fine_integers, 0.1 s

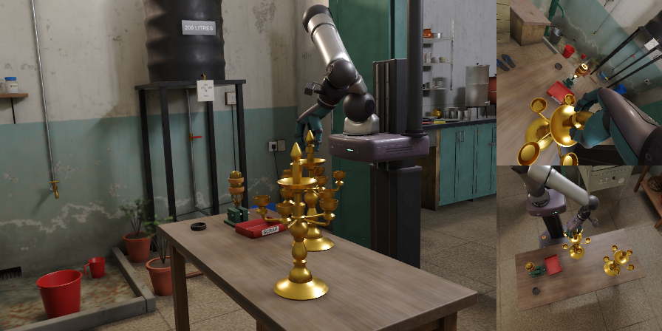R 382 216 306, 0 1 -100, 32 -95 -1, 31, tips 14 23 124, 23 70 125, 6 69 125, -10 41 57, -22 41 51. Base. Camera 1009 1392 462, -34 -93 -15, -94 35 -5
38217,21642,30649,-30908,-5129,-1,3132,1408,2317,12410,2333,7000,12523,631,6898,12467,-1048,4102,5650,-2185,4142,5099,0,0,0

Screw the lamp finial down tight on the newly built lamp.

38154,21607,30707,-27246,-15609,-24,3294,1417,2197,12409,2331,7026,12521,630,6937,12464,-1058,4099,5796,-2115,4063,5174,-1,-17,2
